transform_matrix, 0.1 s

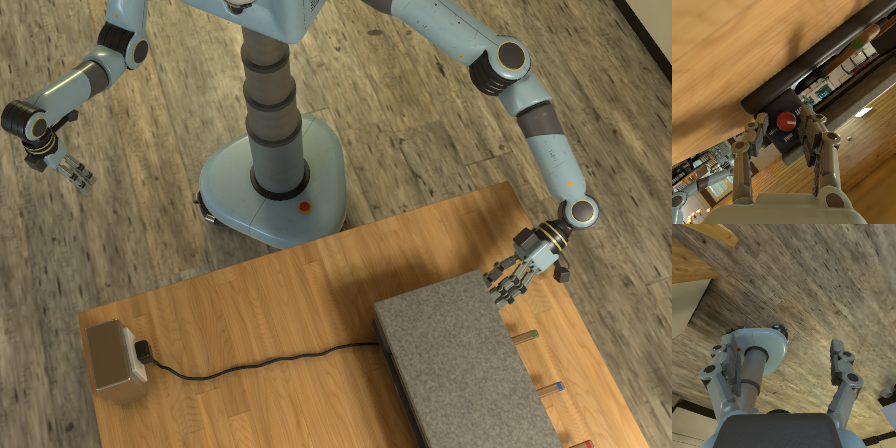R 509 -241 843, -4 0 -100, 0 -100 0, 104. L 407 720 964, 83 -40 -38, 55 54 64, 42. Camera 958 645 2192, -41 -19 -90, -44 90 1
right matrix: 0.999 0.000 -0.039 0.509 0.000 -1.000 -0.001 -0.241 -0.039 0.001 -0.999 0.843; gripper: 0.104
left matrix: 0.052 0.549 0.834 0.407 0.739 0.541 -0.402 0.720 -0.671 0.638 -0.378 0.964; gripper: 0.042

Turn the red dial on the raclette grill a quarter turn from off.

left matrix: 0.052 0.548 0.835 0.406 0.740 0.540 -0.401 0.721 -0.670 0.639 -0.378 0.964; gripper: 0.002
